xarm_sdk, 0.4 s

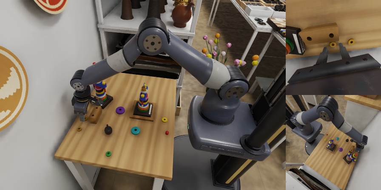R 685 105 33, 17 3 -99, -17 98 0, 39. Base. Camera 310 577 677, 12 -72 -68, -98 -19 2
arm.set_servo_cartesian([684.8, 105.3, 33.0, -179.9, 9.8, -169.9])
arm.set_gripper_position(299)
base.move(0.0, 0.0, 0.0)

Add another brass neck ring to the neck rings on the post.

arm.set_servo_cartesian([685.2, 104.6, 14.7, -179.9, 9.9, -170.0])
arm.set_gripper_position(291)
base.move(-0.2, 0.0, 0.0)
